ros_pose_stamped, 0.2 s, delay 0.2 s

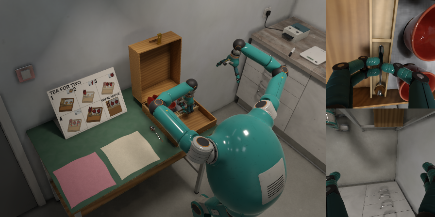R 485 -380 208, 12 1 -99, 99 0 12, 126, tips 0 -91 135, 12 89 136, -12 90 136. L 502 -51 43, 12 0 -99, 99 -1 12, 2, tips 0 10 129, 12 -9 131, -12 -8 130. Base. Camera -502 962 1446, 55 -46 -70, -60 -80 5
right_pose: {position: {x: 0.4851, y: -0.3805, z: 0.2078}, orientation: {x: 0.705, y: 0.707, z: 0.045, w: 0.039}}
right_gripper: {position: 0.1261}
right_thumb: {thumb_x: 0.0000, thumb_y: -0.0911, thumb_z: 0.1347}
right_index: {index_x: 0.0115, index_y: 0.0895, index_z: 0.1364}
right_middle: {middle_x: -0.0115, middle_y: 0.0898, middle_z: 0.1362}
left_pose: {position: {x: 0.5020, y: -0.0508, z: 0.0433}, orientation: {x: 0.709, y: 0.703, z: 0.042, w: 0.040}}
left_gripper: {position: 0.0020}
left_thumb: {thumb_x: 0.0000, thumb_y: 0.0102, thumb_z: 0.1292}
left_index: {index_x: 0.0115, index_y: -0.0094, index_z: 0.1314}
left_middle: {middle_x: -0.0115, middle_y: -0.0083, middle_z: 0.1301}
base: {forward: 0.0000, left: 0.0000, turn_left: 0.000}

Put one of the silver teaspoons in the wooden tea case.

right_thumb: {thumb_x: 0.0000, thumb_y: -0.0918, thumb_z: 0.1343}
right_index: {index_x: 0.0115, index_y: 0.0897, index_z: 0.1363}
right_middle: {middle_x: -0.0115, middle_y: 0.0898, middle_z: 0.1361}
left_pose: {position: {x: 0.5022, y: -0.0508, z: 0.0432}, orientation: {x: 0.708, y: 0.703, z: 0.042, w: 0.039}}
left_gripper: {position: 0.0157}
left_thumb: {thumb_x: 0.0000, thumb_y: 0.0169, thumb_z: 0.1291}
left_index: {index_x: 0.0115, index_y: -0.0170, index_z: 0.1312}
left_middle: {middle_x: -0.0115, middle_y: -0.0149, middle_z: 0.1300}
base: {forward: 0.0000, left: 0.0002, turn_left: 0.000}
